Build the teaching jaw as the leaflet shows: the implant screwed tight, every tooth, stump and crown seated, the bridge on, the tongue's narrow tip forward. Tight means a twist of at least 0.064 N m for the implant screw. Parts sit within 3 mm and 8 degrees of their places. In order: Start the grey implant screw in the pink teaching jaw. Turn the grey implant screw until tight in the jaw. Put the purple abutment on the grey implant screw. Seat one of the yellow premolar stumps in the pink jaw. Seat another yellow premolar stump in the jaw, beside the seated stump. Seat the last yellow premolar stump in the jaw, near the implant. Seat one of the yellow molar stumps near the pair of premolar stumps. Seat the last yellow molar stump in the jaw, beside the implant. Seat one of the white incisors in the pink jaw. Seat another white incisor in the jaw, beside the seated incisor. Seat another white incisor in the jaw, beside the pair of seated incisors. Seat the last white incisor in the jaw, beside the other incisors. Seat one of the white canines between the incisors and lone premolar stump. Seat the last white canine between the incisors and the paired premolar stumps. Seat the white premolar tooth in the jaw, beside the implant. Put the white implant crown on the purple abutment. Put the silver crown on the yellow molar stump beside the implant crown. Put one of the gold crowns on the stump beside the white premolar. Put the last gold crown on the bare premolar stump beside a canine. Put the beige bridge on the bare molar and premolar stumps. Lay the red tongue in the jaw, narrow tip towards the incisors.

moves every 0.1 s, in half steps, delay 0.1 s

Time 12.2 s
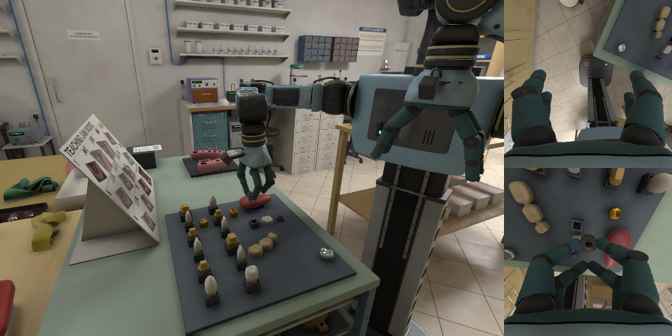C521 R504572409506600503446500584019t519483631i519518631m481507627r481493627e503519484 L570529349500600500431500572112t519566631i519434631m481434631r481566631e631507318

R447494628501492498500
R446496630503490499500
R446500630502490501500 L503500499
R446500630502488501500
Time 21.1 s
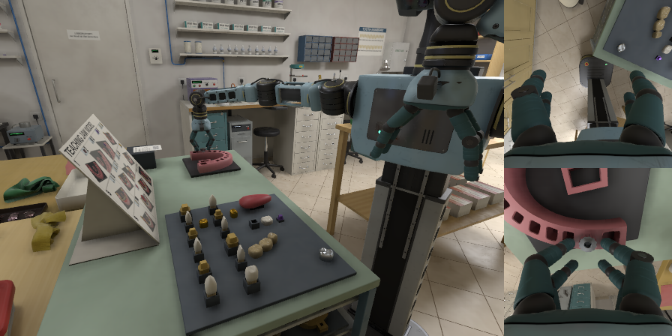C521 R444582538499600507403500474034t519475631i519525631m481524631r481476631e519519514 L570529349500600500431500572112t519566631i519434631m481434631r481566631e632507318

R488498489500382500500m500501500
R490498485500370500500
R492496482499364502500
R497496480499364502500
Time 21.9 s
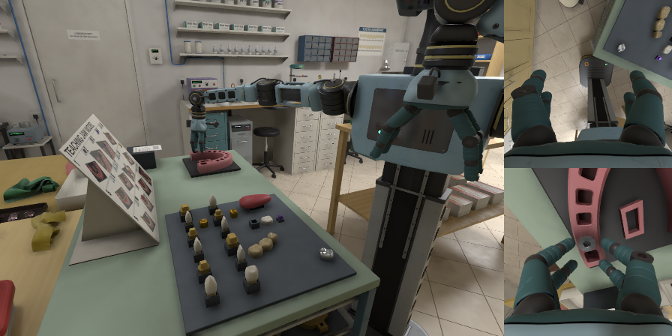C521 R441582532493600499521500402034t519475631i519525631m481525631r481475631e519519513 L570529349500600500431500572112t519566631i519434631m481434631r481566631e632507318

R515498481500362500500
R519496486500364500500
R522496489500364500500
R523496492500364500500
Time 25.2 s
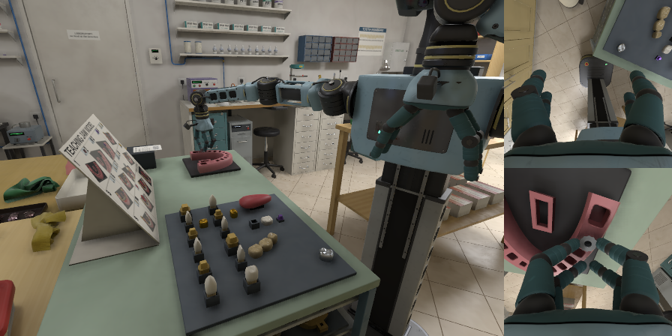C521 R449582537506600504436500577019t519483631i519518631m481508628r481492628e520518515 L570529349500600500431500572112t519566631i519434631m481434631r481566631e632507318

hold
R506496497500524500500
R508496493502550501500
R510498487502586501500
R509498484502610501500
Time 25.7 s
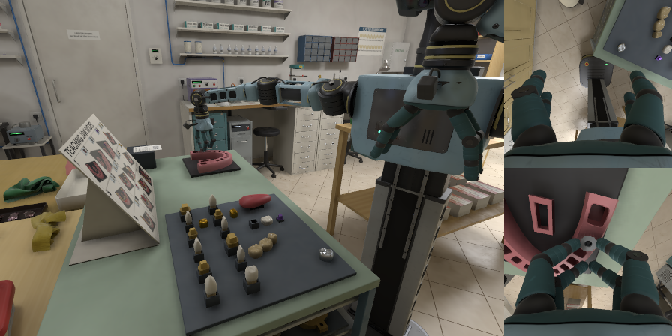C521 R449582536506600504445500583019t519483631i519518631m481508628r481492627e520518515 L570529349500600500431500572112t519566631i519434631m481434631r481566631e632507318

R508498482499626502500
R504498480499634502500
R500498479499638502500
R496498479500638500500
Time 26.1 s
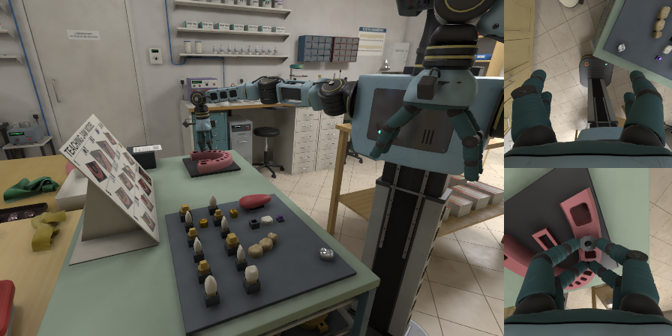C521 R450582533507600499520500598019t518483631i519518631m481508628r481492627e521517515 L570529349500600500431500572112t519566631i519434631m481434631r481566631e632507318

R492498482500638500500
R488498484500638500500
R486498488500638500500
R484498491502638501500
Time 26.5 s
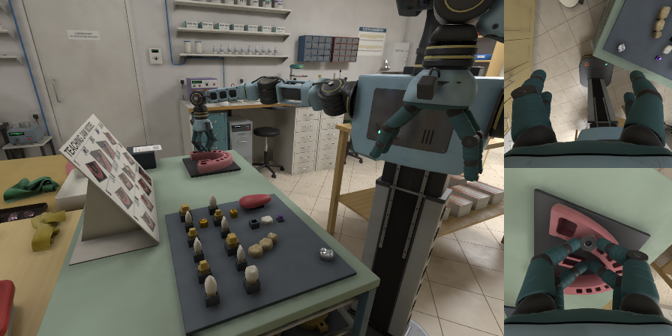C521 R448582530504600495579500562019t518483631i519518631m481508628r481492627e520518515 L570529349500600500431500572112t519566631i519434631m481434631r481566631e632507318

R484498496502638501500
R484498500502638501500
R484498505499638502500
R484498507499638502500
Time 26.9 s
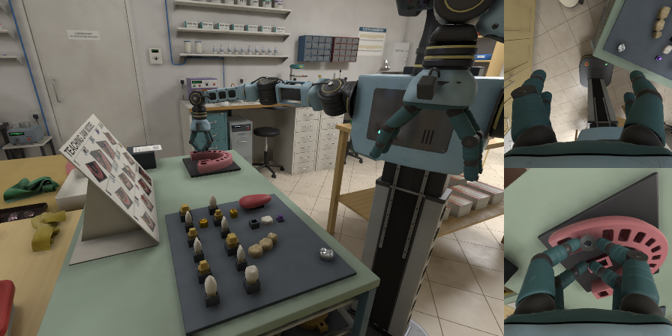C521 R445582529499600494599500486019t518483631i519518631m481508628r481492627e519518514 L570529349500600500431500572112t519566631i519434631m481434631r481566631e632507318

R487496511499638502500
R490498515502638501500
R493498517500638500500
R496498519500638500500
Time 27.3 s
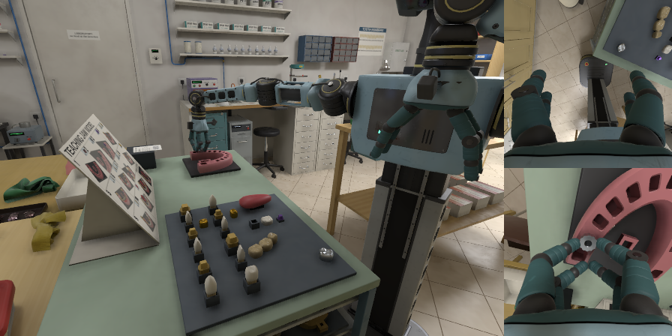C521 R441582531494600497550500413019t518483631i519518631m481508628r481492627e518519513 L570529349500600500431500572112t519566631i519434631m481434631r481566631e632507318

R501498519500638500500
R505498519502638501500
R510498519502638501500
R514498517502636501500
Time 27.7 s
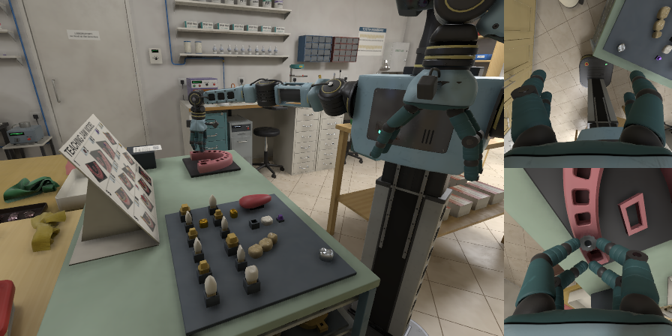C521 R441583535494600502472500404019t518483631i519518631m481508628r481492627e518520513 L570529349500600500431500572112t519566631i519434631m481434631r481566631e632507318

R517498514500636500500
R519498511500632500500
R518498508500614500500
R516496504502590501500
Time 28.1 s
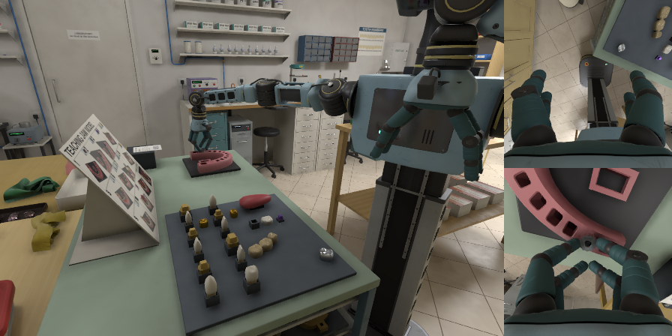C521 R443583538497600506412501452019t518483631i519518631m481508628r481492627e518519513 L570529349500600500431500572112t519566631i519434631m481434631r481566631e632507318

R511498501500556500500
R507498499500528500500
hold
hold
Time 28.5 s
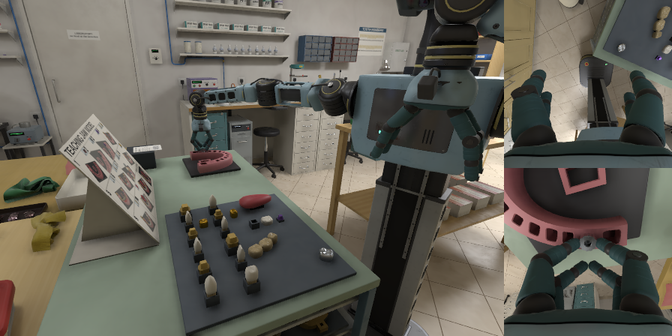C521 R445583538500600507402501483019t518482631i519518631m481508628r481492627e518519513 L570529349500600500431500572112t519566631i519434631m481434631r481566631e632507318

hold
Rt500506498i500492497
R503496499t500502499i500497499
Rt500499500i500501500m500501500r500499500
Rt500497500i500503500m500503500r500497500
Rt500496500i500505500m500506501r500494501
Rt500493499i500507500m500512502r500488502
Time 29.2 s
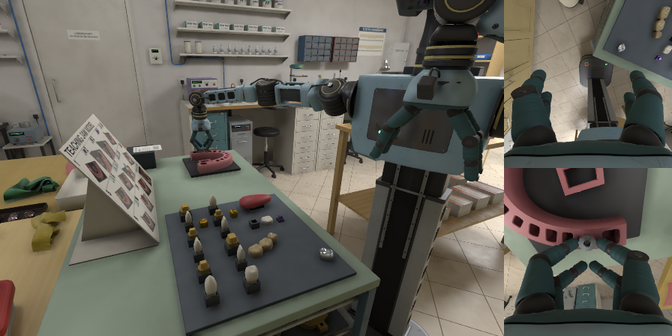C521 R445582538500600507401501483026t518479631i519521631m481511628r481490628e518519513 L570529349500600500431500572112t519566631i519434631m481434631r481566631e632507318

Rt500496500i500504500m500512503r500488503
Rm500510502r500490502
R504498500499496502500r500493501
R501498498499476502500m500504501r500496501
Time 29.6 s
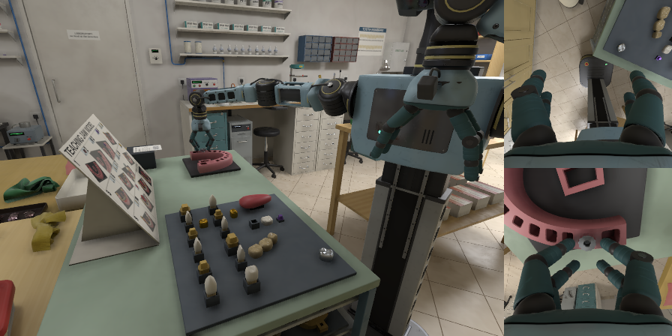C521 R445582538500600507402501482034t518475631i519525631m481523630r481478630e518519513 L570529349500600500431500572112t519566631i519434631m481434631r481566631e632507318

R497498496500450500500
R492498493500418500500
R489498491500392500500
R489498487500374500500
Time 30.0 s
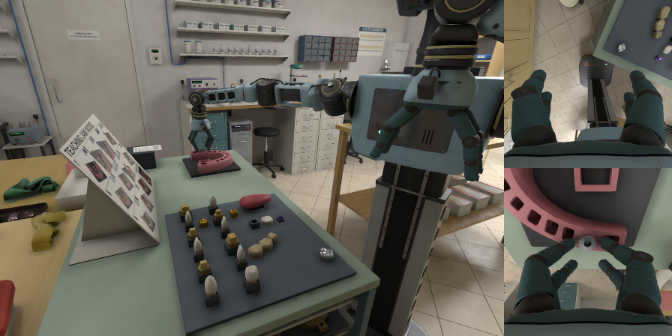C521 R443582537497600506416500445034t518475631i519525631m481525631r481475631e518519513 L570529349500600500431500572112t519566631i519434631m481434631r481566631e632507318

R491498483500366500500
R495496481500364500500
R497496480500362500500
R502496480500362500500
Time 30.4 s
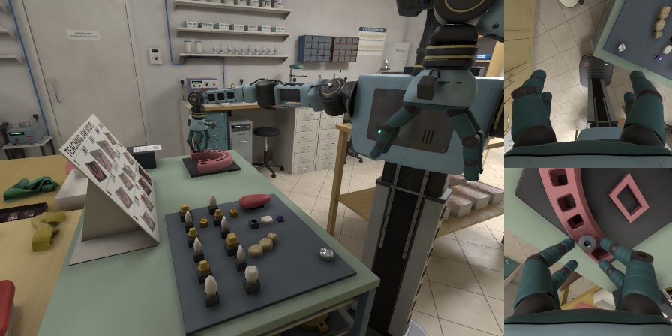C521 R441582535494600502470501405034t518475631i519525631m481525631r481475631e518520512 L570529349500600500431500572112t519566631i519434631m481434631r481566631e632507318

R505496478499362502500
R509496480499362502500
R514496483500364500500
R519498483500362500500
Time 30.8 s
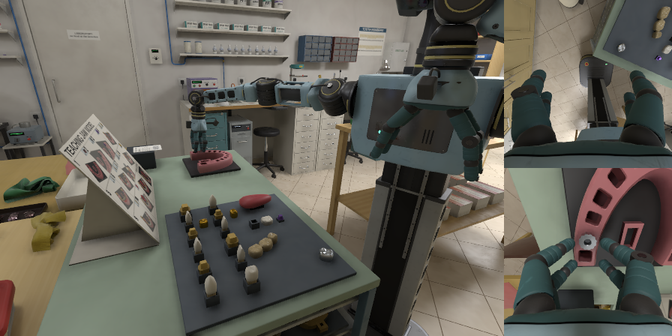C521 R442582531494600497557500418034t518475631i519525631m481525631r481475631e519518513 L570529349500600500431500572112t519566631i519434631m481434631r481566631e632507318

R521498487500362500500
R524498490498362499500
R524496495498364499500
R524498497500364500500
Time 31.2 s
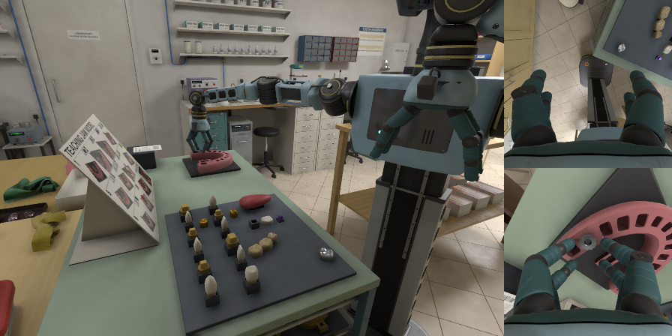C521 R445582529499600494599500484034t518475631i519525631m481525631r481475631e519517514 L570529349500600500431500572112t519566631i519434631m481434631r481566631e632507318

R524498502500362500500
R524498506500362500500
R524496511500362500500
R520498513500362500500
